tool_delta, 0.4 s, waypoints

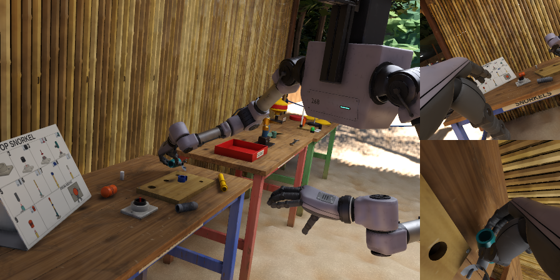R -123 528 1758, 36 78 51, -91 16 39, 32, tips 15 22 124, 22 69 125, 5 70 125, -12 42 56, -28 39 51. L 252 385 939, -50 75 44, 75 62 -21, 96, tips 15 12 123, 26 -105 124, 5 -106 125, -16 -106 122, -40 -102 103. Base. Camera 587, 2 22 97, 99 -11 0

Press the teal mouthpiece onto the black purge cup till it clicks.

R540492421482521510485t502520495i499490497m500491497r500500500l500501499 L500500500 B500500500
